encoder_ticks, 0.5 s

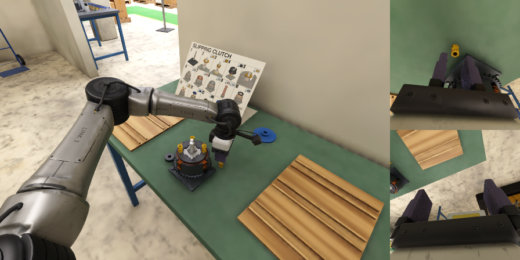R joints 128 7 -104 66 -52 99 -123, 534 1 392, 0 0 -100, 0 -100 0, 94. L joints 102 63 -111 97 -86 79 -23, 519 410 62, 0 0 -100, -82 -57 0, 28. Torso joints 259. Base. Camera 204 72 567, 39 65 -65, 86 -52 0
3510,2131,868,2794,1455,3174,645,94,3204,2769,786,3153,1071,2946,1791,28,259,0,0,2048

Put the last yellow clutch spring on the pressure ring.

3510,2130,868,2793,1456,3175,645,94,3199,2767,778,3151,1068,2934,1769,28,259,0,0,2048
